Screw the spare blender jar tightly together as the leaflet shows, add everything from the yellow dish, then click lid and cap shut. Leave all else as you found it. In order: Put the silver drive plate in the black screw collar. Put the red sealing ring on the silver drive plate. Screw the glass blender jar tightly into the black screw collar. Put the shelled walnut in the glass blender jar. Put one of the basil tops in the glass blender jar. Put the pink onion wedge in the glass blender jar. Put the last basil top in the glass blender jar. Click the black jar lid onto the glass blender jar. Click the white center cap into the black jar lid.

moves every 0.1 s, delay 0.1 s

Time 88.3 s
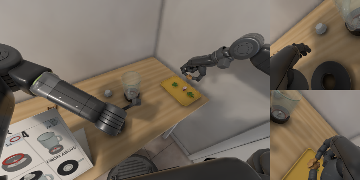C549 R567582350500600500434500575012t518527606i518565608m506545564r490542558l478541552e632552279 L474614309500600500557500418096t515528613i521378614m504378615r487378611l472383592e418538305 E490549

R434486505500511500500
R434494505500511500500
R432498505500511500500
R432502505500510500500
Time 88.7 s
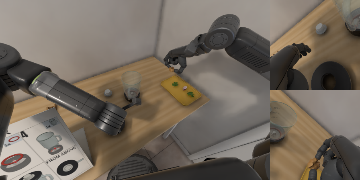C549 R541576352501600500445501584012t518527606i518565608m506545564r490542558l478541552e618552301 L474613308500600500557500418096t515528613i521378614m504378615r487378611l472383592e418537305 E490549

R432505504501510500500
R435506504501511501500
R442508503501511501500
R450510502500509500500
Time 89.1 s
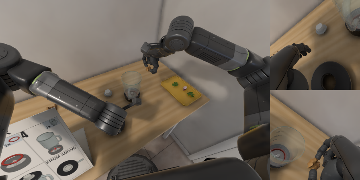C549 R514578355500600500459500591012t518527606i518565608m506545564r490542558l478541552e596552319 L475613308500600500557500418096t515528613i521378614m504378615r487378611l472383592e419537304 E490549

R462509501500507500500
R474507500
R488503500501502500500
R497501499t499501499r499501499
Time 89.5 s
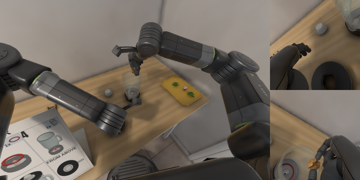C549 R500582355500600499466501594012t518527606i518565608m506545564r490542558l478541552e584553324 L475613308500600500557500418096t515528613i521378614m504378615r487378611l472383592e419537304 E490549

hold
hold
hold
hold
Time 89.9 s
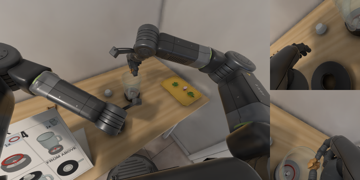C549 R500582356500600500467500594012t517527606i518564608m506545564r490542557l478541552e584553324 L475613308500600500557500418096t515528613i521378614m504378615r487378611l472383592e419537305 E490549

hold
R500498498
hold
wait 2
R497510500e499502500
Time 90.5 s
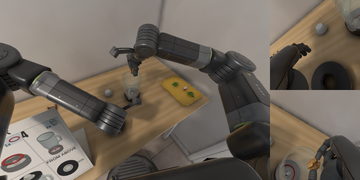C549 R500582355500600500467500594012t517527606i518564608m506545564r490542557l478541552e584553324 L475613308500600500557500418096t515528613i521378614m504378615r487378611l472383592e419537305 E490549

R494520500500500501500
R495526500
R497523499
R499514499
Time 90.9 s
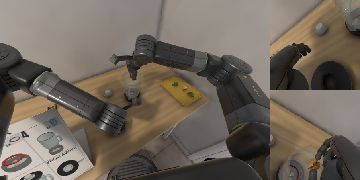C549 R498591356500600500467500594012t517527607i518564608m506545564r490542557l478541552e584558324 L475614308500600500557500418096t515528613i521378614m504378615r487378611l472383592e419537305 E490549

hold
hold
hold
Ri500497499
R500499499t499500500i500499500
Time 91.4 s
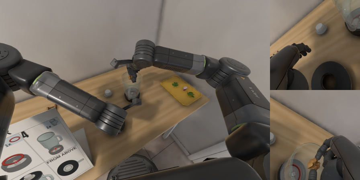C549 R498593356499600500467500594012t517527606i518565608m506545564r490542557l478541552e584559324 L475614308500600500557500418096t515528613i521378614m504378615r487378611l472383592e419537305 E490549

Rt500499500i500501500
Rt500498500i500502500
Rt500497500i500503500
Rt499495500i499506500m500499503r500499502l500500502
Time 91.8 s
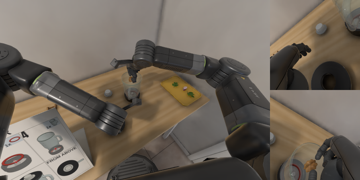C549 R498593356499600500467500594016t517525607i518567608m506545564r490542557l478541552e584559324 L475614308500600500557500418096t515528613i521378614m504378615r487378611l472383592e419537305 E490549

Rt500497500m500500506r501497503l500500503
Rm500500506r500498506l501498505
Rm500500506
Rr500501503l500500502
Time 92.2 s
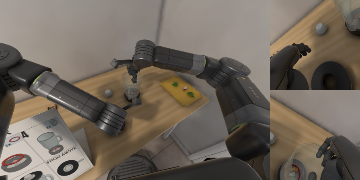C549 R498593356499600500467500594021t517522607i517571608m506544572r490540563l479539557e584559324 L475614308500600500557500418096t515528613i521378614m504378615r487378611l472383592e419537305 E490549

R501493499r500500502l500500502
R503483499500501500500m500500501r500500502
R515480499500505500500r500500502
R534487500500511500500
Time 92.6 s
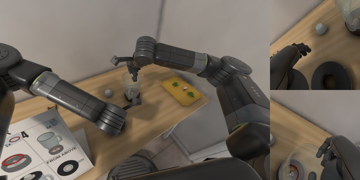C549 R501588356499600500469500595021t517522607i517571608m506544574r490540565l478539559e586557324 L475614308500600500557500418096t515528613i521378614m504378615r487378611l472383592e419537304 E490549

R552499500500517500500e535497484
R563509501500522499500e541501479
R566516501500525499500e540504476
R566520501500526500500e538508473
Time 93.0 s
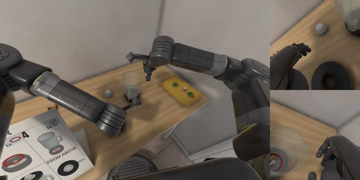C549 R524591357500600500498500600021t517522607i517571608m506544574r490540566l478539559e601557316 L475614308500600500557500418096t515528613i521378614m504378615r487378611l472383592e419538305 E490549

R565521501500526500500e537506471
R565521501500526499500
R565520501499525499500
R565519501500526499500
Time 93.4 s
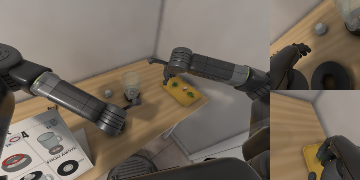C549 R551600358499600500534500594021t517522607i517571608m506544574r490540566l478539559e616560303 L475614309500600500557500418096t515528613i521378614m504378615r487378611l472383592e419538305 E490549

R565519501500526499500
R566519501500526499500
R563516501500525500500e517496475
R557514501500525500500e513496480
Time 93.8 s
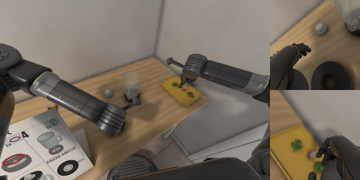C549 R579608359499600500566500575021t517522607i517571608m506544574r490540566l478539559e625560291 L474614309500600500557500418096t515528613i521378614m504378615r487378611l472383592e418538305 E490549

R547511501500522499500e509497486
R536508500500516499500e506499490
R523505500500510499500e504498494
hold
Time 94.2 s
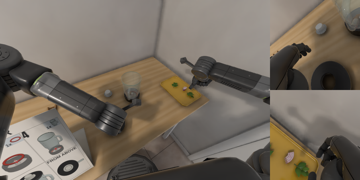C549 R595613359500600500582500557021t517522607i517571608m506544574r490540566l478539559e628559287 L474614309500600500557500418096t515528613i521378614m504378615r487378611l472383592e418538305 E490549

hold
R498498499
hold
hold
hold
